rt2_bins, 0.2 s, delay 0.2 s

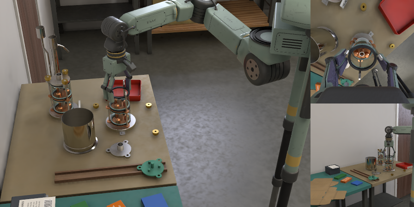R 723 14 141, -1 0 -100, -49 -87 0, 83. Base. Camera 267 1300 1026, 20 -80 -57, -97 -24 0

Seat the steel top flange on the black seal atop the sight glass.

0 128 128 128 128 128 128 79 128 128 128
